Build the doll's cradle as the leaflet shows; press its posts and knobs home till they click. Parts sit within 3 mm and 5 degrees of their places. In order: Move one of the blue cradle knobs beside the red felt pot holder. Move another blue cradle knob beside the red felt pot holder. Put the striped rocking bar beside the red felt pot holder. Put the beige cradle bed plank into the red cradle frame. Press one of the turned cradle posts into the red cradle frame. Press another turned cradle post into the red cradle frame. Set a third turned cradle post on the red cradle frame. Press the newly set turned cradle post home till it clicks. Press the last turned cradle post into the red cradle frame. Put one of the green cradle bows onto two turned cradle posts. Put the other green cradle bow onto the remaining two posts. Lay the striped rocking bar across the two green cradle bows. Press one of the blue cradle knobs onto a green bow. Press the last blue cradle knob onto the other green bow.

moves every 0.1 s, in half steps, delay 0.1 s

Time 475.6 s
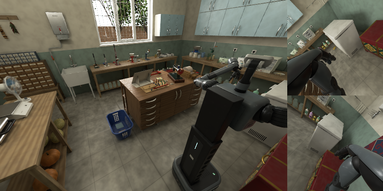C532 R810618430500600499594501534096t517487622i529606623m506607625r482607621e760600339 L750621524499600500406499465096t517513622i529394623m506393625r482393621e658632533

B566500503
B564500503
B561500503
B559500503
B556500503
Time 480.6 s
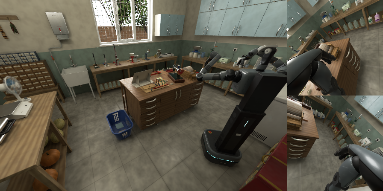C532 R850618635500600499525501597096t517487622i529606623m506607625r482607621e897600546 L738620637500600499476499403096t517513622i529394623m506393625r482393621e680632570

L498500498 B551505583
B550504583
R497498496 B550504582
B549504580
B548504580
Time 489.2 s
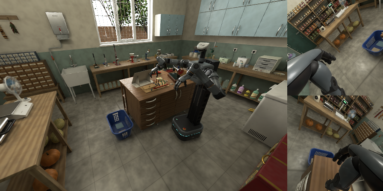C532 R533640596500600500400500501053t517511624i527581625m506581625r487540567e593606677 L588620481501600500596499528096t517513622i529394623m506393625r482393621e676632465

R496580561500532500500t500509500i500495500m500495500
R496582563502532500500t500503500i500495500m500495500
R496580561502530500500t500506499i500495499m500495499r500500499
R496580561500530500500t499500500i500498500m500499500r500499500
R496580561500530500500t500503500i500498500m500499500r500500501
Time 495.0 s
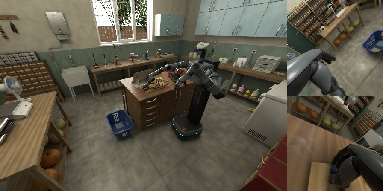C532 R505716641500600500400500500028t517525624i525569624m506569624r487540567e601631682 L588620481501600500596499528096t517513622i529394623m506393625r482393621e676632465

Rt500504500i500496500m500496500
Rt500504500i500496500m500496500
Rt500504500i500496500m500496500
Rt500504500i500495500m500495500
Rt500501500i500499500m500500501
Rt502514496i500494498m500495498r500500499
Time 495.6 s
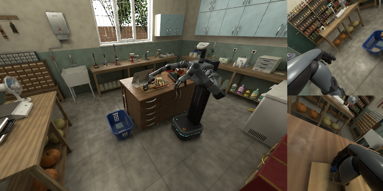C532 R505716641500600500400500500017t517530624i525563625m506563625r487540567e601631682 L588620481501600500596499528096t517513622i529394623m506393625r482393621e676632465

Rt503527489i499488495m500489494r500500497
Rt505535483i499483493m500484491
Rt504533484r500500497
Ri498481493m500483492r500500497
Rt505532485r500500497
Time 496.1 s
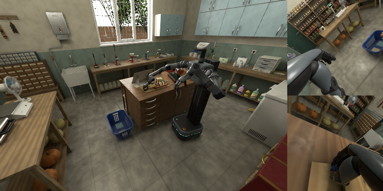C532 R505716641500600500400500500012t516534623i525562624m506562624r487540563e601631682 L588620481501600500596499528096t517513622i529394623m506393625r482393621e676632465

Rr500500497
R500496500
R500480500r500501497
R502458500
R504432503
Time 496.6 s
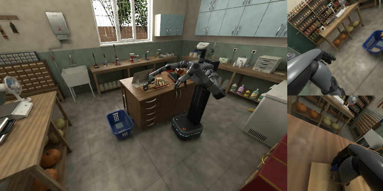C532 R505714641500600500400500500011t516534623i525562625m506562624r487541559e601630682 L588620481501600500596499528096t517513622i529394623m506393625r482393621e676632465

R511414511502502500500r500501499
R526408527502506500500
R540412541500510500500
R554430559500514498500
R566452572500516498500
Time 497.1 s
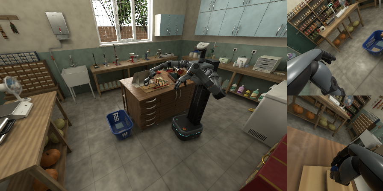C532 R510693646499600501400499504011t516534623i525562625m506561624r487542557e606618692 L588620481501600500596499528096t517513622i529394623m506393625r482393621e676632465

R571472579500518498500
R573482581500520498500
R574488583500520498500
R573488581500520498500
R574488583500520498500
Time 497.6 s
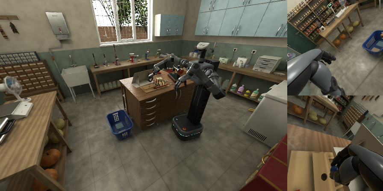C532 R528684668499600501402499521012t516534623i525562625m506562624r487542557e623601704 L588620481501600500596499528096t517513622i529394623m506393625r482393621e676632465

R574488583500518498500
R574488583500518498500
R574488583500520498500
R570488586500520498500
R564486588500520500500
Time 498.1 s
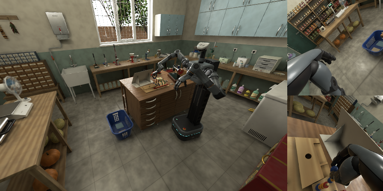C532 R547681691500600501408499538012t516534623i525562625m506562624r487542557e639581705 L588620481501600500596499528096t517513622i529394623m506393625r482393621e676632465

R557486591500520500500
R547486599500520500500
R532486605500520500500
R520486608500520500500
R509490610500518500500
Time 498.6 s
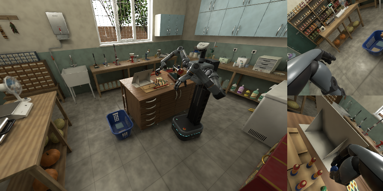C532 R561677716499600500416499555012t516534623i525562625m506562624r487542557e647570700 L589620481501600500596499528096t517513622i529394623m506393625r482393621e676632465

R501492611500518500500
R496508607500518500500
R494528604500516500500t507532486r500501499
R493558584500512500500
R496584561502508502500
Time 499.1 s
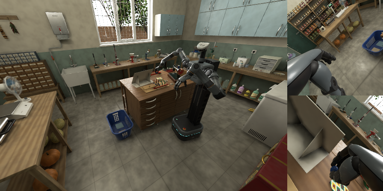C532 R561678745500600500426500568012t516534623i525562625m506562624r486543557e645577704 L589620481501600500596499528096t517513622i529394623m506393625r482393621e676632465

R499602534502506502500
R500604514
R501592504
R500578502
R500558500
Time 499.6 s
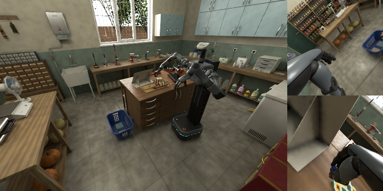C532 R560703754500600500429500571012t518533623i525562625m506561624r486543556e635594708 L588620481501600500596499528096t517513622i529394623m506393625r482393621e676632465

R500540500t504532485m500484492
R502520502
hold
hold
hold
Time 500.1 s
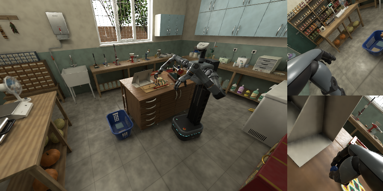C532 R560712754500600500429500571012t517533623i525562625m506562624r486543556e633601708 L588620481501600500596499528096t517513622i529394623m506393625r482393621e676632465

hold
R498502498
R498506498
R500508498
R500510500
R500510500498500500500
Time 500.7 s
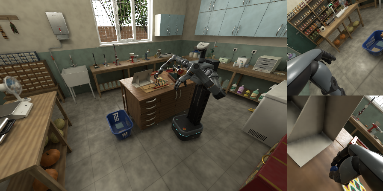C532 R560713754500600500429500571012t517533623i525562625m506562624r486543556e632602708 L588620481501600500596499528096t517513622i529394623m506393625r482393621e676632465

R500510500
R500510500
R498508498
R500508500
R500506500
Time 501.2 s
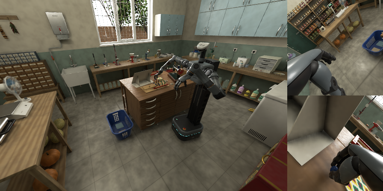C532 R559716753500600499429500571012t517533623i525562625m506562624r486543556e632604709 L588620481501600500596499528096t517513622i529394623m506393625r482393621e676632465

R500506500
R500506500
R500506500
R500506500
R500506500
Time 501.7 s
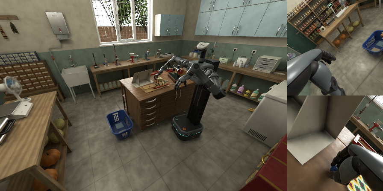C532 R559718753500600499429500571012t517533623i525562625m506562624r486543556e632606709 L588620481501600500596499528096t517513622i529394623m506393625r482393621e676632465

R500506500
R500506502
R500506502t503532485
R500500500
hold
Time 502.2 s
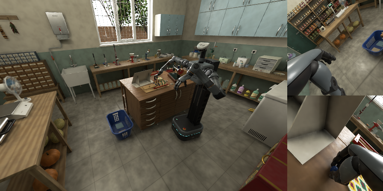C532 R559719753499600499430500571012t517533623i525562624m506562624r486543556e631607709 L589620481501600500596499528096t517513622i529394623m506393625r482393621e676632465

R500500500
hold
hold
hold
Rt503522492i499488496m500489495
Rt501505499i500497499m500497499
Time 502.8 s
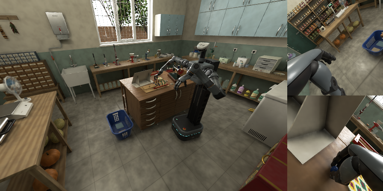C532 R559719753500600499429500571012t516533623i525562624m506562624r486543556e631607709 L588620481501600500596499528096t517513622i529394623m506393625r482393621e676632465

Rt500499500i500501500m500501500
Rt500499500i500502500m500501500
Rt500499500i500502500m500502500
Rt500499500i500502500m500502500
Rt500493500i501507500m500507500r500499502
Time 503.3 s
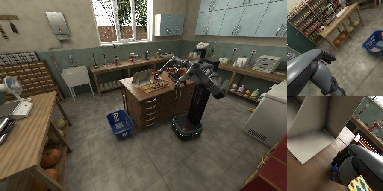C532 R559719753500600499429500571017t516530624i525564625m506564625r486543556e631607709 L588620481501600500596499528096t517513622i529394623m506393625r482393621e676632465

Rt501492500m500507500r500499505
Rt501494500i500504500m500504500r500499505
Rt501498500r500499505
Rm500499500r500499505
Rr500499504
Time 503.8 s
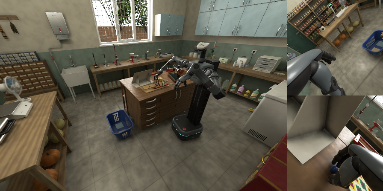C532 R559719753500600499429500571031t517523624i526571625m506571625r487542562e631607709 L588620481501600500596499528096t517513622i529394623m506393625r482393621e676632465

Rr500499503
hold
R500494500
R500478500
R502456498
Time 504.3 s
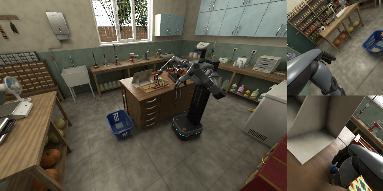C532 R559718753500600499429500571031t517523624i526570625m506570625r487540566e632606709 L588620481501600500596499528096t517513622i529394623m506393625r482393621e676632465

R503432490500506500500
R503420479498514498500
R505430465498522498500
R508448455500530498500
R506462453500536498500
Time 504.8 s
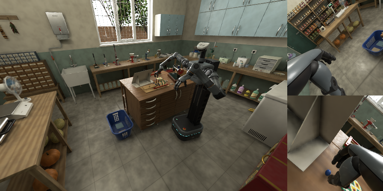C532 R560702750500600499436501577031t517523624i526570625m506570625r487540566e635592708 L588620481501600500596499528096t517513622i529394623m506393625r482393621e676632465

R506474453500538498500
R506482451500540498500
R506484451500540498500
R505484449500538498500
R507486449500538498500
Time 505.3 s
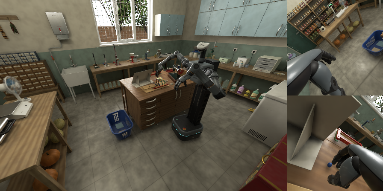C532 R562694736499600500470500595031t517523624i526570625m506570625r487540566e637587707 L588620481501600500596499528096t517513622i529394623m506393625r482393621e676632465

R507486449500538498500
R505486447500538498500
R507486449498538498500
R507486449498538500500
R505486449500538500500
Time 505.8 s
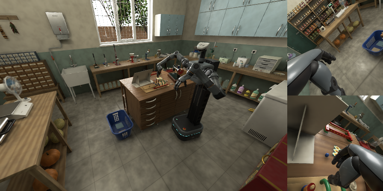C532 R564690723499600500505500600031t517523624i526570625m506570625r487540566e635588706 L588620481501600500596499528096t517513622i529394623m506393625r482393621e676632465

R507486449500540498500
R506484451500540498500
R506486451498538498500
R506490451498538498500
R508492451500538498500
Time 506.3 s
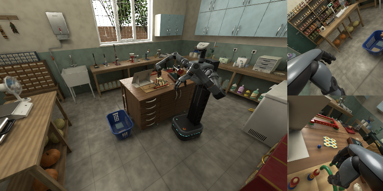C532 R566686711499600500537500593031t517523624i526570625m506570625r487540566e631592706 L588620481501600500596499528096t517513622i529394623m506393625r482393621e676632465

R508496451500538498500
R506500451500538500500
R506512451500538500500
R506528453500536498500e470522490
R507552459498534498500
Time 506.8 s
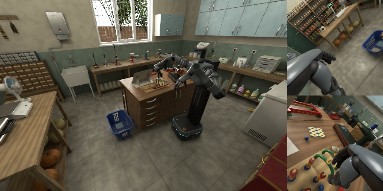C532 R568686696500600501570500572031t517523624i526570625m506570625r487540566e624597704 L588620481501600500596499528096t517513622i529394623m506393625r482393621e676632465

R503572465498528500500
R503578479500516500500
R501570492500506500500
R502554500500502500500
R502536500
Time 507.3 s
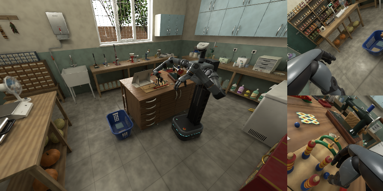C532 R569704690501600500581499559031t517523624i526570625m506570625r487540566e616608701 L588620481501600500596499528096t517513622i529394623m506393625r482393621e676632465

R502518500
hold
hold
hold
R499514496
R499528492498500502500
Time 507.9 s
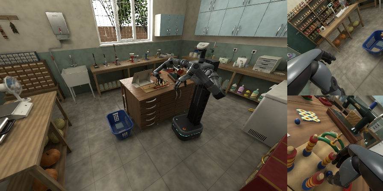C532 R569708690500600500581499559031t517523624i526570625m506570625r487540566e615610700 L588620481501600500596499528096t517513622i529394623m506393625r482393621e676632465

R499532494
R498528498
R500518500
hold
hold
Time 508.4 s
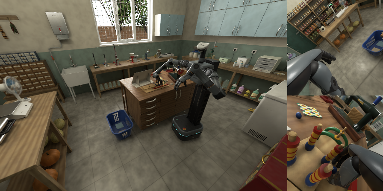C532 R569715689500600500581500559031t517523624i526570625m506570625r487540566e613614699 L588620481501600500596499528096t517513622i529394623m506393625r482393621e676632465

hold
Rt500505500i500495500m500495500
hold
Rt500505500i499495500m500495500
Rt500504500i499495500m500495500
Rt500504500i500495500m500495500
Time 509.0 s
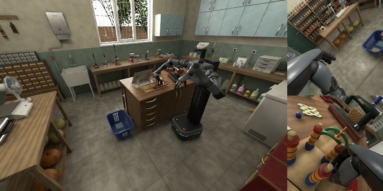C532 R569715689500600500581501559021t517528624i525566625m506565625r487540566e614614699 L588620481501600500596499528096t517513622i529394623m506393625r482393621e676632465

Rt500504500i499494500m500495500
Rt500501500i500499500m500499500
Rt501515495i499493497m500494497r500500499
Rt503528489i499487495m500489494r500500497
Rt505535484i499482493m500484492
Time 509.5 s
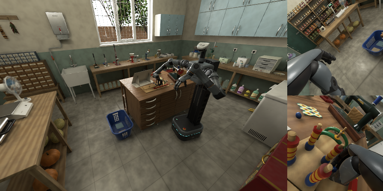C532 R569715689499600500581501559014t517531623i525562625m506561624r487540566e614614699 L588620481501600500596499528096t517513622i529394623m506393625r482393621e676632465

Rr500500497
Ri498481492m500484492r500500497
hold
Rr500500497
hold
R500490500r500501497
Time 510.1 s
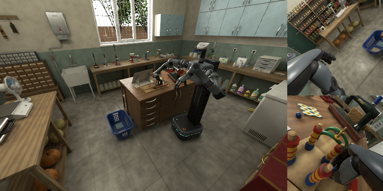C532 R569715689500600500581501559012t517533623i525562625m506561624r487540561e614614699 L588620481501600500596499528096t517513622i529394623m506393625r482393621e676632465

R500472500
R500448500
R502424500r500501499
R505410505500498498500
R508402517500494498500
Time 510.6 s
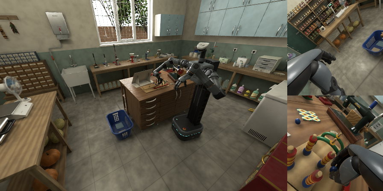C532 R569707689499600500581501559012t517533623i525562625m506561624r487541558e616608701 L588620481501600500596499528096t517513622i529394623m506393625r482393621e676632465

R515412538500490500500
R525432563500486500500
R533460584500482498500
R537488594500478500500
R537506598502478500500
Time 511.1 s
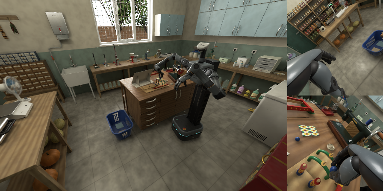C532 R573685699499600500575501566012t517533623i525562625m506561624r487542557e629593705 L588620481501600500596499528096t517513622i529394623m506393625r482393621e676632465

R537514598502478500500
R538518600500476500500
R537518598500476500500
R539516598502478500500
R539516598502478500500
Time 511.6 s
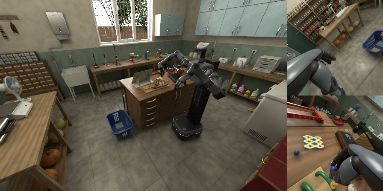C532 R584688729500600499558500581012t517533623i525562625m506561624r487542557e639585706 L588620481501600500596499528096t517513622i529394623m506393625r482393621e676632465

R537518598500478502500
R538518600500478502500
R537516598500478502500
R537518598502476500500
R537518598502476500500
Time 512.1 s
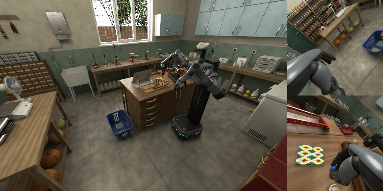C532 R593693755500600499540501592012t517533623i525562625m506561624r487542557e642583706 L588620481501600500596499528096t517513622i529394623m506393625r482393621e676632465

R537520596500478502500
R537526594500480502500
R534538588502480502500
R525548569502484502500
R513558541502492502500
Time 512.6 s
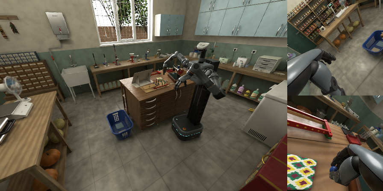C532 R603700781501600499520501598012t517533623i525562625m506561624r487542557e640590708 L588620481501600500596499528096t517513622i529394623m506393625r482393621e676632465

R506556517
R501546506500498500500
R500530500
R500514498
R502502500502502502500
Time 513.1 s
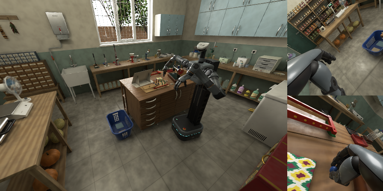C532 R605712786501600499515501599012t517533623i525562625m506561624r487542557e636601710 L588620481501600500596499528096t517513622i529394623m506393625r482393621e676632465

hold
hold
hold
R498502500
R500504500
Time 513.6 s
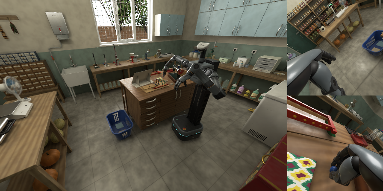C532 R605713786500600500516500599012t517533623i525562625m506561624r487542557e636601710 L588620481501600500596499528096t517513622i529394623m506393625r482393621e676632465

R500506500498500500500
R500510500
R500512498
R500510500
R500508502
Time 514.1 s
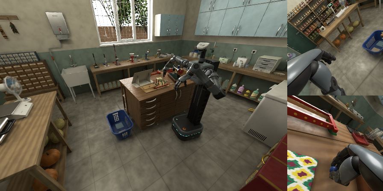C532 R605715786500600499516501599012t517533623i525562625m506561624r487542557e636603710 L588620481501600500596499528096t517513622i529394623m506393625r482393621e676632465

R500508500
R500510498
R500508500
R500506500
R500504500
